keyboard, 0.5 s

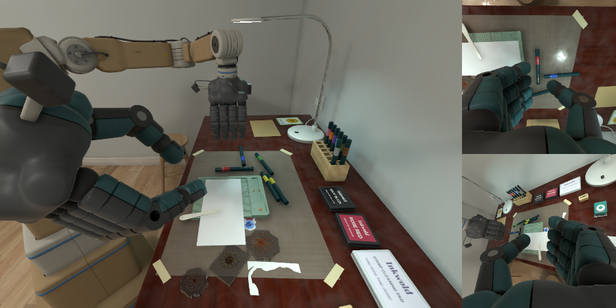R -90 167 221, 65 59 49, 9 57 -81, 36, tips 0 -33 180, 43 29 183, 14 29 183, -14 29 183, -43 29 183. L -13 305 663, 0 100 1, 1 -1 100, 31, tips 0 30 180, 43 -27 183, 14 -27 183, -14 -27 183, -43 -27 183. Camera 485, -1 52 85, 100 2 0

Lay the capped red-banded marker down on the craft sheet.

esc
